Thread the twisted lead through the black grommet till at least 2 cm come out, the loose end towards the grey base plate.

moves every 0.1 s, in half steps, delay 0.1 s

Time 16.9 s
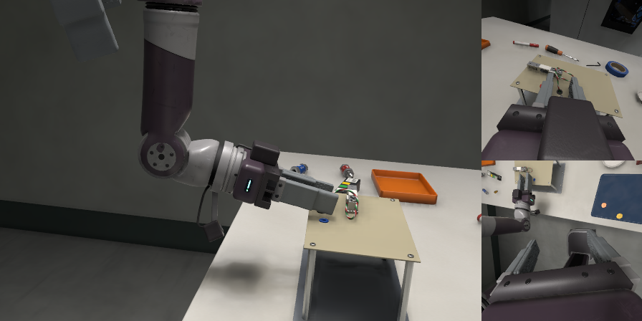C515 R471506356525590535518531407094e418396330 L531560422597524499499500400033e467478423

hold
hold
L496498499
L485496499
L471494500500500500509
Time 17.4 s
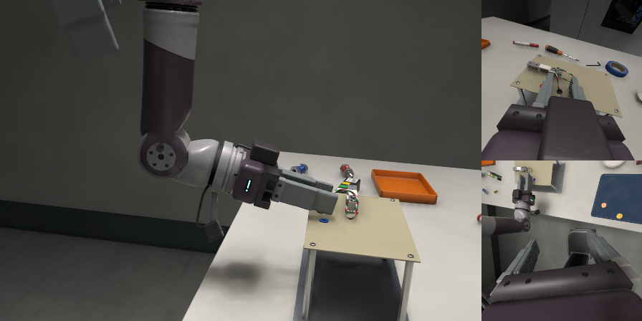C515 R471506356525590535518531407094e418396330 L531560422597524499499500400033e467478423

L455488502
L441484501500500500524
L433476501
L433470501500500498509
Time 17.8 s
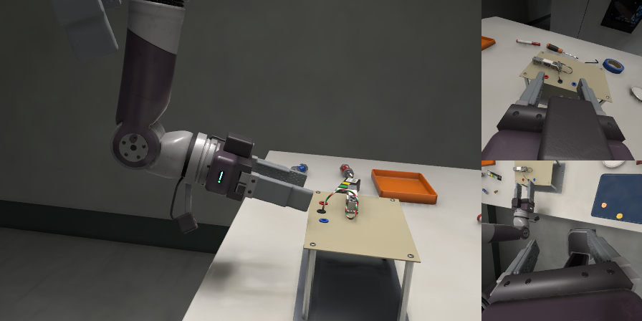C515 R471506356525590535518531407094e418396330 L521557422597525499499500400066e465475423

L445466500
L459468499
L480480500
L494492499
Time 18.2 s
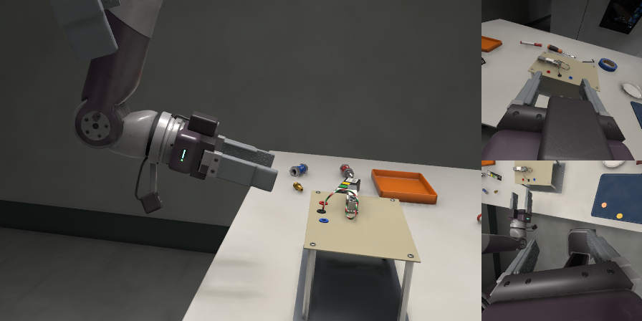C515 R471506356525590535518531407094e418396330 L510551422597525499499500400076e462469423

hold
hold
L498498500
hold
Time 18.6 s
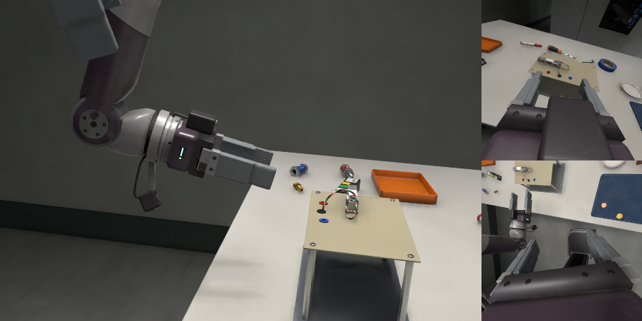C515 R471506356525590535518531407094e418396330 L510551422597524499499500400076e462469423

hold
hold
hold
hold
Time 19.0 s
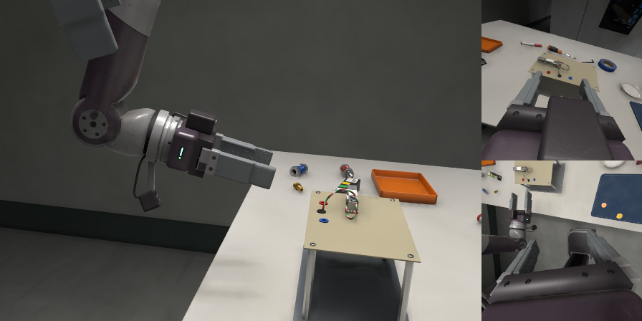C515 R471506356526590535518531407094e418396330 L510551422597524499499500400076e462469423

hold
hold
hold
hold
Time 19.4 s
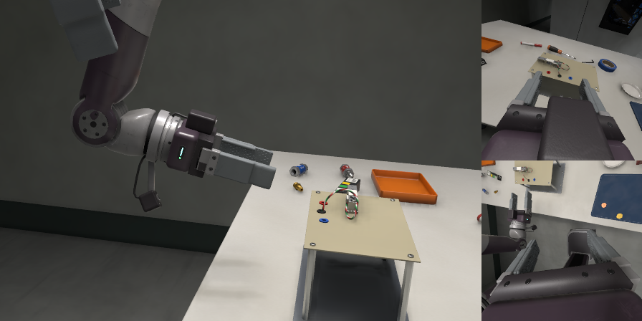C515 R471506356525590535518531407094e418396330 L510551422597524499499500400076e462469423

done
